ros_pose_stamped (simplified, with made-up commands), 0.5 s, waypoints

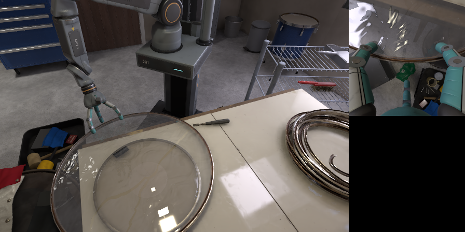R 481 -113 -21, 23 45 -86, 56 -79 -26, 131, tips 0 -75 146, 64 37 146, -62 36 147. Camera 933 424 655, -65 -28 -71, -40 91 1
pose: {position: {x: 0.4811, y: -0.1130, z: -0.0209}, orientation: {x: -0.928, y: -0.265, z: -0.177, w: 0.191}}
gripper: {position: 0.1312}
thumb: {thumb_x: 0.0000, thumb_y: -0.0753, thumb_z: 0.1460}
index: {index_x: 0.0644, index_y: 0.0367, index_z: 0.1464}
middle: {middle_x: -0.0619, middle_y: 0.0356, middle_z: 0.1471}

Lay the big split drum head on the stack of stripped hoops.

pose: {position: {x: 0.4774, y: -0.1000, z: 0.0083}, orientation: {x: -0.889, y: -0.240, z: -0.277, w: 0.273}}
gripper: {position: 0.1053}
thumb: {thumb_x: 0.0000, thumb_y: -0.0783, thumb_z: 0.1460}
index: {index_x: 0.0438, index_y: 0.0254, index_z: 0.1464}
middle: {middle_x: -0.0429, middle_y: 0.0241, middle_z: 0.1462}
